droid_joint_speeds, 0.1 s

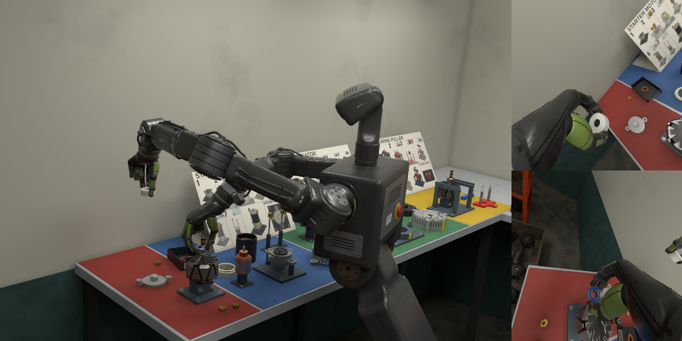R joints 87 -6 -87 91 -125 73 -121, 417 207 190, 2 0 -100, 76 65 1, 27, tips 15 25 124, 24 66 125, 6 68 125, -10 42 56, -22 42 51. L joints -56 141 59 76 122 -53 -9, 599 209 323, -1 0 -100, -81 59 1, 33, tips 16 -23 124, 24 -69 125, 7 -71 125, -10 -43 56, -22 -42 51. Torso joints 444. Base. Camera -454 1569 854, 45 -86 -26, -88 -47 6

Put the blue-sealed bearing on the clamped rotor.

[0.30, 0.43, -0.04, 0.28, 0.20, 0.12, 0.22, 0.87, 0.000, 0.000, 0.000, 0.000, 0.000, 0.000, 0.000, 0.000, 0.000, 0.000, 0.000, 0.000, 0.000, 0.000, 0.000, 0.03, 0.01, 0.01, -0.04, 0.03, -0.04, -0.02, 0.82, 0.000, 0.000, 0.000, 0.000, 0.000, 0.000, 0.000, 0.000, 0.000, 0.000, 0.000, 0.000, 0.000, 0.000, 0.000, -0.021, 0.000, 0.000, 0.00]
